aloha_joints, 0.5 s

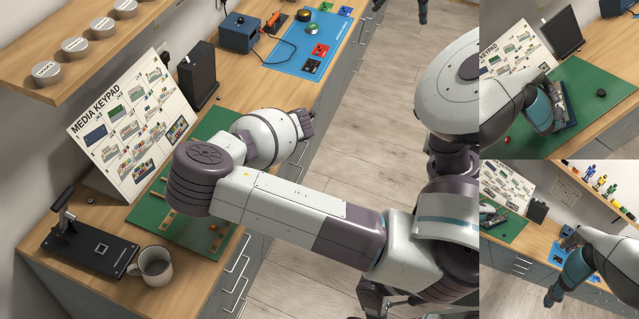R joints 102 132 -47 130 112 -70 12, 326 -561 404, 0 0 -100, 100 -9 0, 119, tips 21 -14 152, 30 130 154, 6 130 155. L joints 127 12 -115 120 44 -76 112, 600 -155 57, 9 -2 -100, -98 16 -10, 3, tips 24 -40 134, 27 -73 136, 9 -54 85. Torso joints 441. Camera 262 696 1097, 27 -58 -77, -90 -43 1
[2.225, 0.217, -2.011, 2.088, 0.767, -1.322, 1.947, 0.02, 0.024, -0.040, 0.134, 0.027, -0.073, 0.136, 0.009, -0.054, 0.085, 1.779, 2.297, -0.822, 2.266, 1.947, -1.226, 0.206, 1.00, 0.021, -0.014, 0.152, 0.030, 0.130, 0.154, 0.006, 0.130, 0.155, 0.441]

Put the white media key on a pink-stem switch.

[2.203, 0.204, -2.000, 2.078, 0.772, -1.373, 1.980, 0.00, 0.025, -0.044, 0.132, 0.027, -0.070, 0.134, 0.009, -0.054, 0.085, 1.780, 2.296, -0.817, 2.263, 1.950, -1.228, 0.205, 1.00, 0.021, -0.014, 0.152, 0.030, 0.130, 0.154, 0.006, 0.130, 0.155, 0.440]
